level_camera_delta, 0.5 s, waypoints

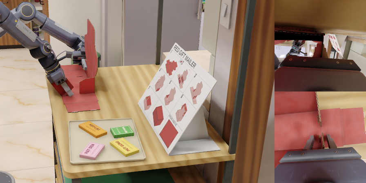R -269 793 1812, 48 87 13, 26 0 -97, 43. L -216 768 2039, 25 22 -94, 97 1 25, 2. Base. Camera 816, 1 40 92, 100 -3 0

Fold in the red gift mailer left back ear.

R533500509500500500486 L500500500499500499498 B500500500
